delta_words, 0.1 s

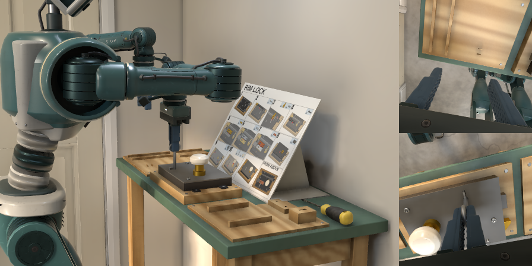R -70 370 1656, -1 100 1, -39 -1 92, 5. L -173 285 1890, 0 100 0, 38 0 -92, 66. Base. Camera 477, 0 20 98, 100 0 0

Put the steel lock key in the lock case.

R down 6 close 5 L right 0 tipaway 0 B500500500
